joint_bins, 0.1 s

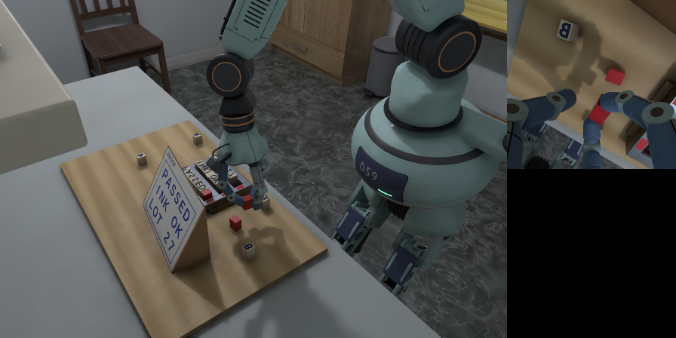R joints 16 26 121 31 32 51, 389 -56 883, 3 24 -97, -7 -97 -24, 26, tips 0 -25 146, 15 10 147, -16 10 147. Torso joints 281. Base. Camera 723 435 1429, -45 -64 -62, -82 58 0

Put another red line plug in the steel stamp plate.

136 131 122 124 133 121 19 128 128 128 128 128 128 128 128 128 128 128 128 128
